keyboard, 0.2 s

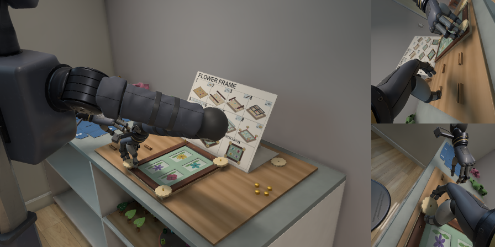R -242 693 1094, -1 100 2, -63 -2 78, 53, tips 15 12 125, 24 79 125, 6 80 125, -10 43 56, -22 42 51. L -309 672 1285, 50 82 28, -84 38 39, 48, tips 15 -15 124, 23 -78 125, 6 -79 125, -10 -40 66, -21 -39 60. Base. Camera 748, -2 44 90, 100 5 0

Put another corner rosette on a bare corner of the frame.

R> f5 x15
